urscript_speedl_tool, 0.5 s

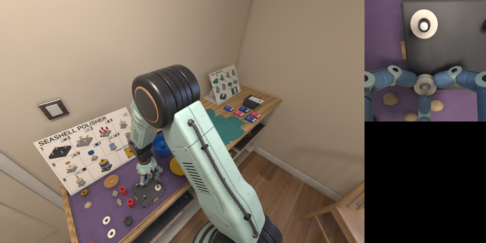R -168 677 364, 0 100 0, -98 0 -19, 24, tips 0 -21 132, 17 10 132, -18 9 132. Base. Camera 1571, 0 64 77, 100 0 0

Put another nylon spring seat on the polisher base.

speedl(in_tool([0.000, -0.001, 0.020, 0.00, 0.00, 0.00]), a=5)
rq_move(238)
set_thumb([0.000, 0.000, 0.000])
set_index([0.001, -0.002, 0.000])
set_middle([0.001, 0.002, -0.001])
set_base([0.000, 0.000, 0.000])
